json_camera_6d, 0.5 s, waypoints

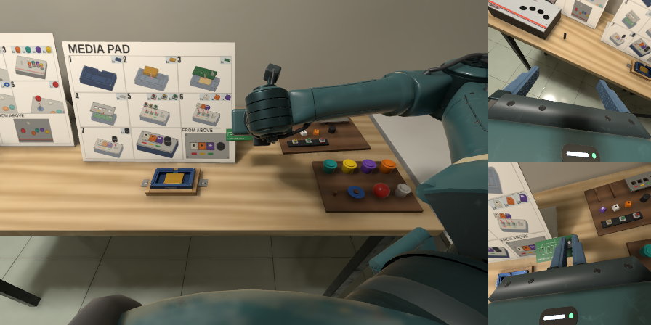R 31 -81 542, -2 -4 100, 100 -3 2, 11. L -517 122 227, -19 -7 98, 97 -17 18, 110. Base. Head -29 45. Camera 455, 0 -71 -71
{"right": {"position": [0.031, -0.081, 0.542], "rotation": [-0.031, -0.999, -0.039, 0.999, -0.031, 0.020], "gripper": 0.011}, "left": {"position": [-0.517, 0.122, 0.227], "rotation": [-0.152, -0.983, -0.103, 0.969, -0.169, 0.179], "gripper": 0.110}, "base": [0.000, 0.000, 0.000], "head": [-0.504, 0.786]}

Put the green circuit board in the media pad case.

{"right": {"position": [-0.117, -0.010, 0.505], "rotation": [-0.009, -0.999, -0.037, 1.000, -0.009, -0.003], "gripper": 0.000}, "left": {"position": [-0.517, 0.122, 0.227], "rotation": [-0.152, -0.983, -0.103, 0.969, -0.168, 0.178], "gripper": 0.110}, "base": [0.000, 0.000, 0.000], "head": [-0.504, 0.786]}
